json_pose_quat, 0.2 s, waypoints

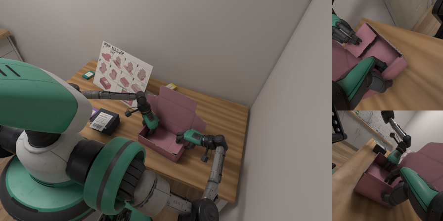R 408 -298 66, 7 37 -93, 20 91 37, 32, tips 15 23 123, 23 70 125, 6 71 124, -10 40 64, -21 39 58. L 439 -86 21, 8 21 -97, 33 92 23, 5, tips 14 -33 124, 24 -54 124, 6 -52 123, -10 -43 56, -22 -42 51. Base. Camera -160 -376 937, 64 20 -74, 37 -93 6
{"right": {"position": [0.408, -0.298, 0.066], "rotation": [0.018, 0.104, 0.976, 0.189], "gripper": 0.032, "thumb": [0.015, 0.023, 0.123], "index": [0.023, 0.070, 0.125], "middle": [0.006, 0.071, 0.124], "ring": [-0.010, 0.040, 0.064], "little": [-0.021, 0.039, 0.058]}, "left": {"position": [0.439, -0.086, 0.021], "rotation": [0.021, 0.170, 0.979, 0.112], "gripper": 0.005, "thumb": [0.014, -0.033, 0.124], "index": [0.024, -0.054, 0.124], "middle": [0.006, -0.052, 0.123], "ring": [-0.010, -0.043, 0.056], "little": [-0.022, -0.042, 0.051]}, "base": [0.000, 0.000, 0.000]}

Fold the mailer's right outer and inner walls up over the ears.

{"right": {"position": [0.407, -0.294, 0.054], "rotation": [-0.003, 0.087, 0.995, 0.042], "gripper": 0.017, "thumb": [0.016, 0.030, 0.123], "index": [0.023, 0.069, 0.125], "middle": [0.006, 0.070, 0.125], "ring": [-0.010, 0.040, 0.063], "little": [-0.021, 0.039, 0.057]}, "left": {"position": [0.438, -0.087, 0.016], "rotation": [0.017, 0.165, 0.980, 0.111], "gripper": 0.000, "thumb": [0.014, -0.054, 0.117], "index": [0.022, -0.048, 0.122], "middle": [0.007, -0.052, 0.123], "little": [-0.021, -0.041, 0.053]}, "base": [0.000, 0.000, 0.001]}
